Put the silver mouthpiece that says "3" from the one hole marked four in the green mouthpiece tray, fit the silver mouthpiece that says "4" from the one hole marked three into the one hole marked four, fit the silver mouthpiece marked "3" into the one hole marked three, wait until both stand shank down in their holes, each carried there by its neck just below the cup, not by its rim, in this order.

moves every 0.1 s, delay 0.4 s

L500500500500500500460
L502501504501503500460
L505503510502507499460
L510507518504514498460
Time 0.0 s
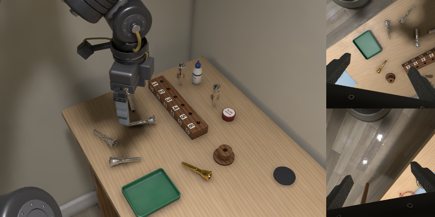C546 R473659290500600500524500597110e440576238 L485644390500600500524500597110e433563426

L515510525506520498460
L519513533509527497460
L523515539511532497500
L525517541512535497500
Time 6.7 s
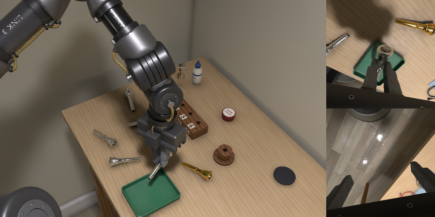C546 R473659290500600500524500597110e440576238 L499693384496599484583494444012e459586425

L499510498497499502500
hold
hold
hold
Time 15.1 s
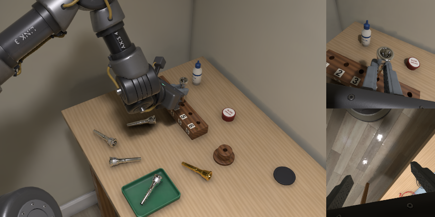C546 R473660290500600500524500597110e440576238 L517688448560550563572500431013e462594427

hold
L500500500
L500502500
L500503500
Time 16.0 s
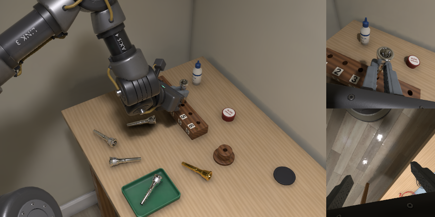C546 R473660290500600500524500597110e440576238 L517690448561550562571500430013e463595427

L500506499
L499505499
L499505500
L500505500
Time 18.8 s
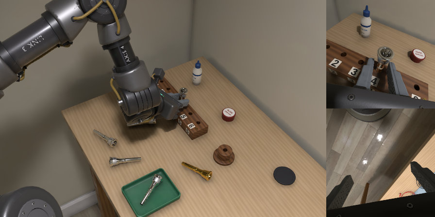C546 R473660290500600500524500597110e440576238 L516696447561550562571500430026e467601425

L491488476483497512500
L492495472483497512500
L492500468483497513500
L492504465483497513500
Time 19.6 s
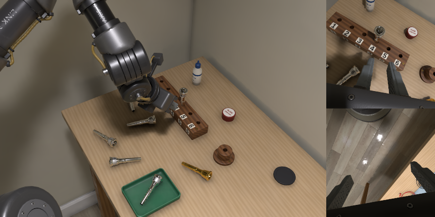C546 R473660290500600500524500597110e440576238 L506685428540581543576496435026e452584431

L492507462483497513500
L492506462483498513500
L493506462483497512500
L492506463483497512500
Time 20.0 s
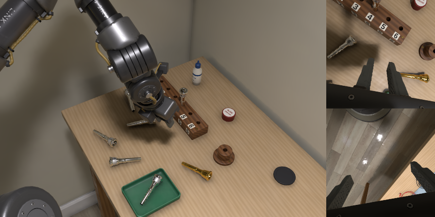C546 R473659290500600500524500597110e440576238 L503688414524594524580495440026e452583430

L492506463483497512500
L492507463483497513500
L493510465483497512500
L493513468483497512500
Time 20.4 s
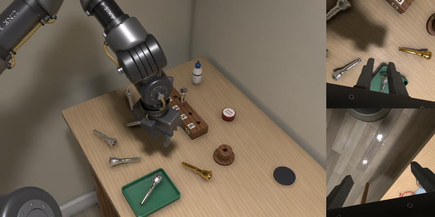C546 R473660290500600500524500597110e440576238 L500690399508600504583496444026e455585429

L494517475485498511500
L496519483487498509500
L497518490490498507500
L498513495493499504500
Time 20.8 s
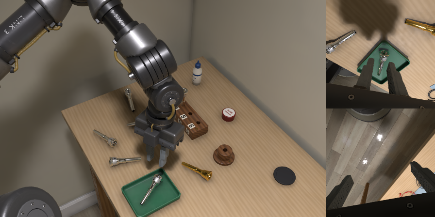C546 R473660290500600500524500597110e440576238 L497693385491598481585498448026e458590429

L499507498
hold
L500500500500499500500
hold
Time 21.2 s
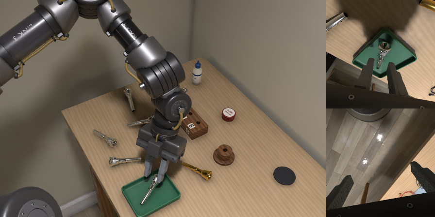C546 R473660290500600500524500597110e440576238 L495701379480592465587500451026e462600430

hold
L499504498500500500503
L498509496
L497514494
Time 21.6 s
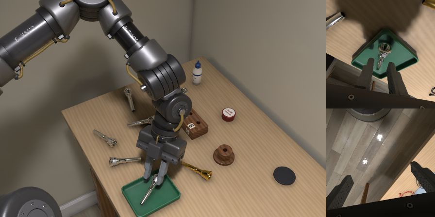C546 R473659290500600500524500597110e440576238 L495702379480591464587500451026e462600431

L497515493
L497513494
L498509496
L499505498
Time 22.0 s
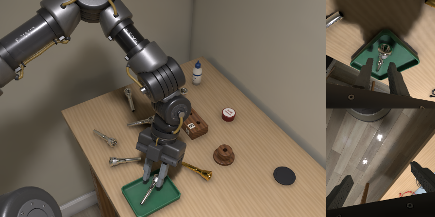C546 R473659290500600500524500597110e440576238 L495704378480591464587500451029e463601430

hold
hold
L500500500500501500471
hold
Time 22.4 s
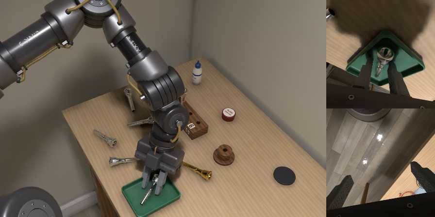C546 R473660290500600500524500597110e440576238 L494708376480591464587500451029e465604429

L500500500500500500500
hold
hold
hold
hold
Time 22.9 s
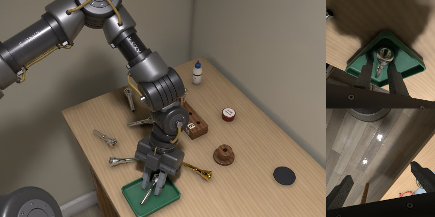C546 R473660290500600500524500597110e440576238 L494709376480591464587500450020e465604429

hold
L500491500501500499500
L500481501502501498500
L500470503505502496500
L501465507508503493500
L502470513512503491500
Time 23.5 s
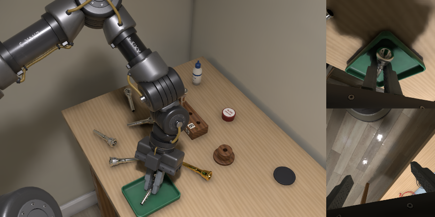C546 R473660290500600500524500597110e440576238 L494709376480591464587500451013e465604429

L502480518515503489500e491477496
L502490521516503489500
L503495523516503488500
L503497523516503488500
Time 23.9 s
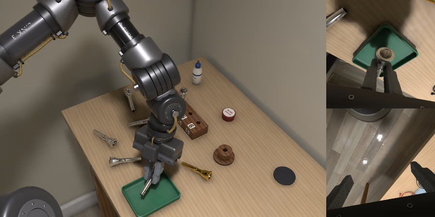C546 R473659290500600500524500597110e440576238 L494696379487596474585497448013e460594429

L503497523517503488500
L504496523517503488500
L503497524517503488500
L503497524516503488500
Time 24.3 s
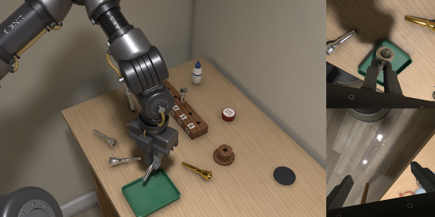C546 R473660290500600500524500597110e440576238 L495694386500600492583496444013e459589428

L503496525516504488500e504498493
L504495525516504488500e505504497
L503495527516504488500e507505495
L503495529516504488500e508503492
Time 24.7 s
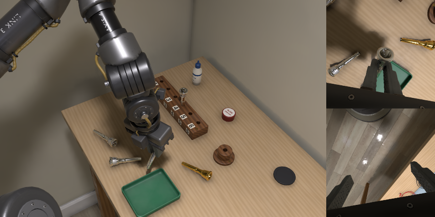C546 R473660290500600500524500597110e440576238 L497693397519597517579495439013e459583423

L503494530516504488500
L503493532516505488500
L503493535515506487500
L503492542514507487500
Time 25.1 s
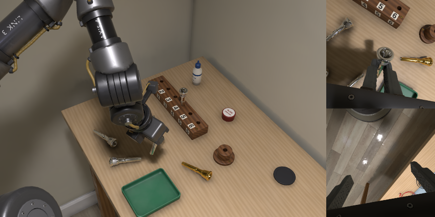C546 R473659290500600500524500597110e440576238 L498691407535587535575496434013e461584421

L503492548513507488500e486511527
L503492549510508491500e466512547
L502492546506508494500e445513561
L502493542503507496500e429519568
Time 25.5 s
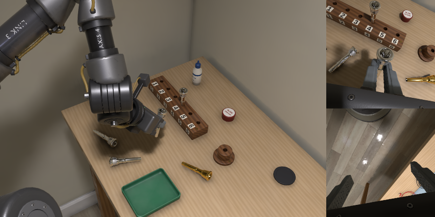C546 R473660290500600500524500597110e440576238 L500688419550574546570497429013e463586420

L503496538502507496500e427524559
L506500533501507497500e437521542
L511501530502507497500e452516527
L518504528504506495500e468521520
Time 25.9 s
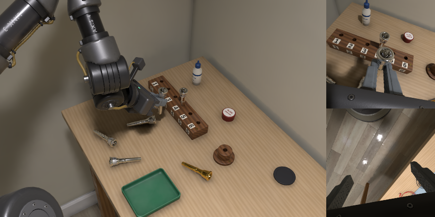C546 R473660290500600500524500597110e440576238 L501685439563562548561499421013e443592444

L522507524506505494500
L520509518506503495500
L515507511504502496500
L508502504
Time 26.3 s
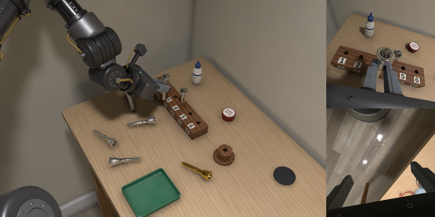C546 R473660290500600500524500597110e440576238 L504686450568558544555498417013e426598455

L503499501
hold
hold
hold
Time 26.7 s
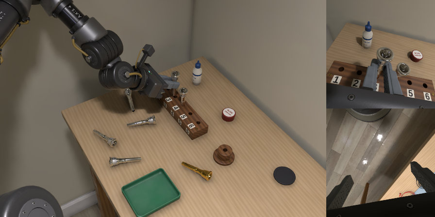C546 R473660290500600500524500597110e440576238 L511689457574551544552500414013e422607459

L500501499501500500500
L500502499
L499503499
L500504499500500499500
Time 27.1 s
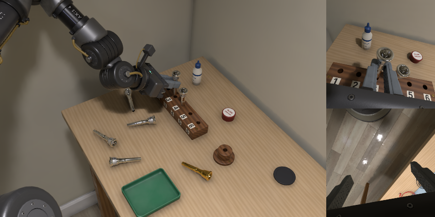C546 R473660290500600500524500597110e440576238 L512689457574551544552500414013e422607459

L500505499
L500505500
L500505500
L500505500
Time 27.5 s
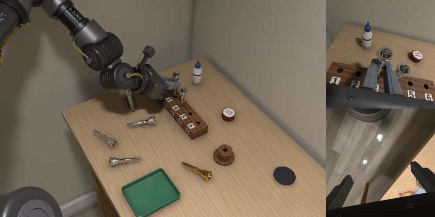C546 R473660290500600500524500597110e440576238 L512690457574550545552500414013e423608460

L500505499
L499505500
L500505500
L500505500
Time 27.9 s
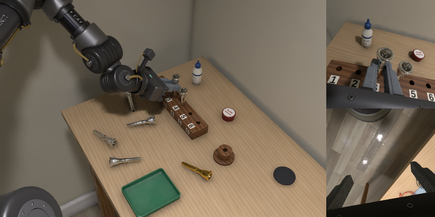C546 R473660290500600500524500597110e440576238 L512692457574550545552500414013e423610460

L500505499
L499505499
L499505500
L500505500
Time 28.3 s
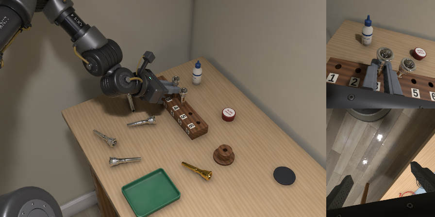C546 R473660290500600500524500597110e440576238 L512694457574550545552500414013e423613460

L500505500
L500505499
L499504499
L500499500
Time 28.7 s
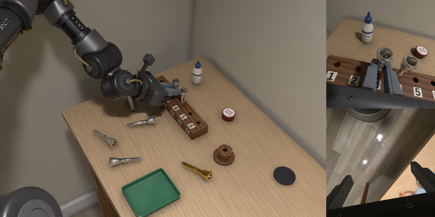C546 R473660290500600500524500597110e440576238 L512697457574550545552500414013e423615461

hold
L500499500
hold
hold
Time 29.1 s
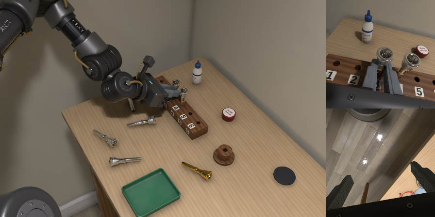C546 R473659290500600500524500597110e440576238 L512698457575549545552500414013e423617461

hold
L499500500500500500515
L499500499500500500513
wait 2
L499499499
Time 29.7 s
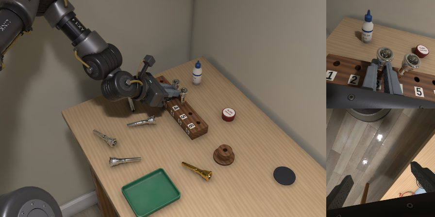C546 R473660290500600500524500597110e440576238 L512697457574550545552500414013e423616461

L493494496
L487486492
L480474488499500502500
L478463486497500505500
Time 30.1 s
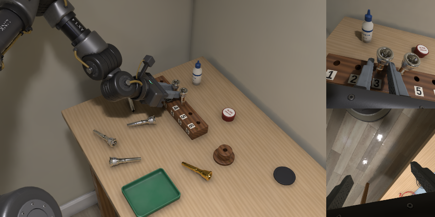C546 R473659290500600500524500597110e440576238 L512697456574550545552500414026e423616461

L481453487495500509500e496432478
L485447490493500512500e495425469
L487449493493500512500e490428466
L489455495493499511500e485442469
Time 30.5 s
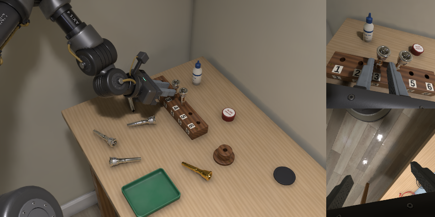C546 R473660290500600500524500597110e440576238 L506691453573552544551500414026e423608460

L491466496495499509500e486460477
L494477497497499506500e490476485
L497489499498500503500e495488492
Le498495497
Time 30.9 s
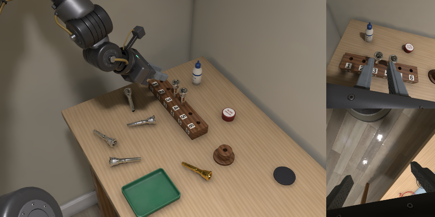C546 R473660290500600500524500597110e440576238 L500672449566564539551500414026e420582450

hold
hold
hold
hold
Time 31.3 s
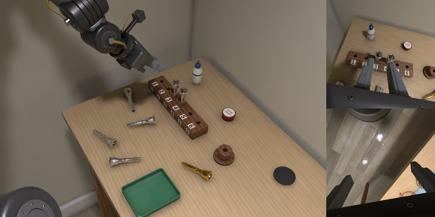C546 R473659290500600500524500597110e440576238 L498664448561571536552500414026e415571443

hold
hold
hold
hold
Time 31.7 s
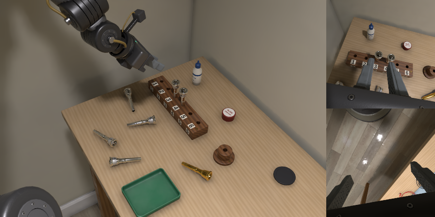C546 R473660290500600500524500597110e440576238 L498664449561571536552500414026e415571443

hold
hold
hold
hold
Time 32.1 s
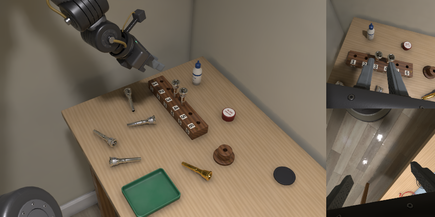C546 R473660290500600500524500597110e440576238 L498664449561571536552500414026e415571443

hold
hold
hold
hold
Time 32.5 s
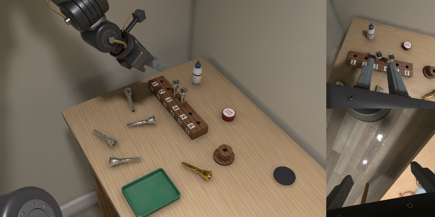C546 R473660290500600500524500597110e440576238 L498664449561571536552500414026e415571443

hold
hold
hold
hold
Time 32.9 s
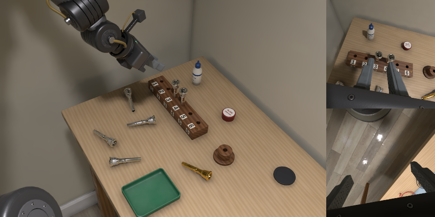C546 R473660290500600500524500597110e440576238 L498664449561571536552500414026e415571443

hold
hold
hold
hold
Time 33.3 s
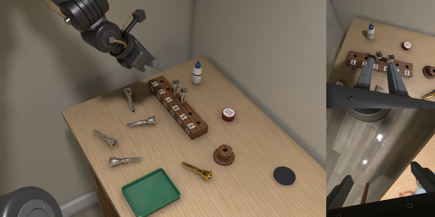C546 R473660290500600500524500597110e440576238 L498664449561571536552500414026e415571443

done
